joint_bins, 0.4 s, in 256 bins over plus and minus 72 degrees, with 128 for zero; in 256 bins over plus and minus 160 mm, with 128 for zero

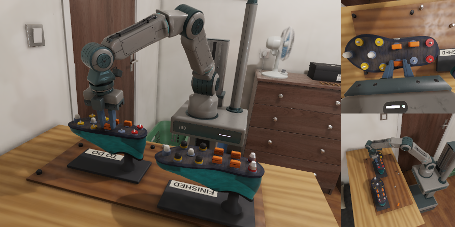R joints 6 41 -25 77 11 76 147, 572 -217 1009, -21 -1 -98, -4 100 0, 25. Torso joints 516. Base. Camera 1203 183 1334, -89 -27 -36, -31 95 6

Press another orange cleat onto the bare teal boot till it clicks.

128 129 128 129 128 127 128 1 127 128 128 128
